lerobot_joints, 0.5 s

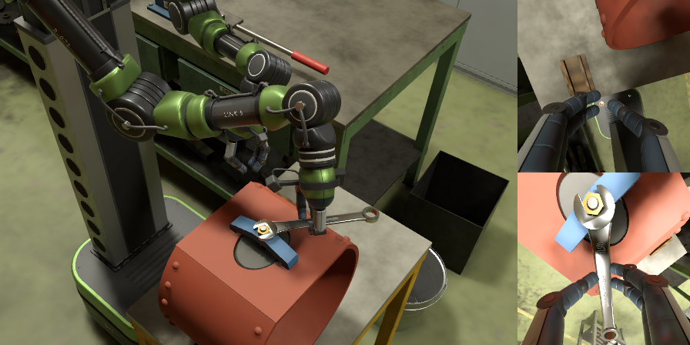R joints -20 30 85 -31 -93 -129, 646 -76 360, -4 3 -100, -77 64 5, 14, tips 0 -15 144, 12 16 146, -12 15 146. L joints -16 -13 114 41 -94 87, 378 57 220, 16 -6 -98, -37 -93 0, 9, tips 0 14 145, 12 -13 147, -12 -13 147. Torso joints 742. Base. Camera 981 -626 1169, -44 52 -73, 76 65 1
{"right_j1.pos": -19.5, "right_j2.pos": 30.1, "right_j3.pos": 84.6, "right_j4.pos": -31.4, "right_j5.pos": -92.7, "right_j6.pos": -128.7, "right_grip.pos": 11, "right_thumb_x.pos": 0.0, "right_thumb_y.pos": -15.2, "right_thumb_z.pos": 144.3, "right_index_x.pos": 11.5, "right_index_y.pos": 15.7, "right_index_z.pos": 146.2, "right_middle_x.pos": -11.5, "right_middle_y.pos": 15.3, "right_middle_z.pos": 146.0, "left_j1.pos": -16.5, "left_j2.pos": -12.7, "left_j3.pos": 114.1, "left_j4.pos": 40.7, "left_j5.pos": -94.1, "left_j6.pos": 86.9, "left_grip.pos": 7, "left_thumb_x.pos": 0.0, "left_thumb_y.pos": 13.7, "left_thumb_z.pos": 145.4, "left_index_x.pos": 11.5, "left_index_y.pos": -12.9, "left_index_z.pos": 146.8, "left_middle_x.pos": -11.5, "left_middle_y.pos": -12.8, "left_middle_z.pos": 146.5, "t1.pos": 742.2, "forward.pos": 0.0, "left.pos": 0.0, "turn_left.pos": 0.0}

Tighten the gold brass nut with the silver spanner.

{"right_j1.pos": -17.7, "right_j2.pos": 34.6, "right_j3.pos": 77.2, "right_j4.pos": -36.4, "right_j5.pos": -97.9, "right_j6.pos": -115.1, "right_grip.pos": 0, "right_thumb_x.pos": 0.0, "right_thumb_y.pos": 8.5, "right_thumb_z.pos": 132.2, "right_index_x.pos": 11.5, "right_index_y.pos": -6.3, "right_index_z.pos": 136.4, "right_middle_x.pos": -11.5, "right_middle_y.pos": -8.1, "right_middle_z.pos": 134.6, "left_j1.pos": -16.5, "left_j2.pos": -12.6, "left_j3.pos": 113.9, "left_j4.pos": 40.7, "left_j5.pos": -94.1, "left_j6.pos": 86.9, "left_grip.pos": 7, "left_thumb_x.pos": 0.0, "left_thumb_y.pos": 13.8, "left_thumb_z.pos": 145.6, "left_index_x.pos": 11.5, "left_index_y.pos": -12.3, "left_index_z.pos": 145.9, "left_middle_x.pos": -11.5, "left_middle_y.pos": -12.6, "left_middle_z.pos": 146.8, "t1.pos": 742.3, "forward.pos": 0.1, "left.pos": 0.1, "turn_left.pos": 0.0}
